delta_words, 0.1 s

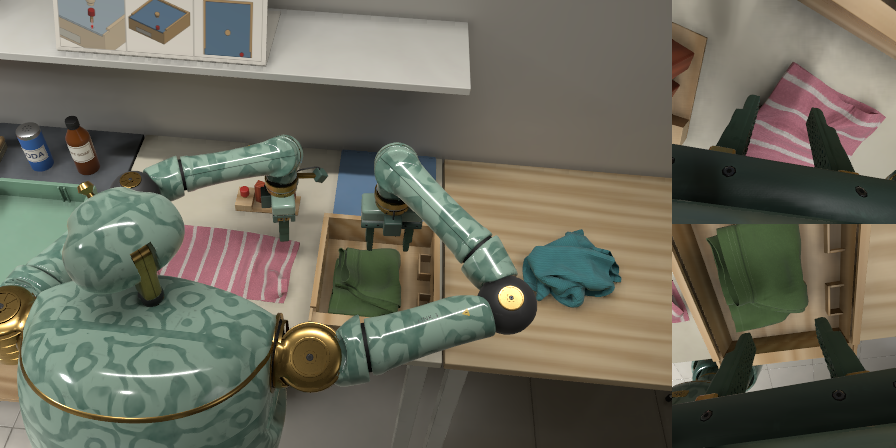R 116 1021 810, 0 100 0, 100 0 -2, 59. L -99 1145 953, -2 100 -5, 12 -5 -99, 47. Base. Camera 1213, 1 77 64, 100 -2 0

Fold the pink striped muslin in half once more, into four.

R right 0 L right 1 down 5 away 2 tipnear 1 cw 6 B500500500
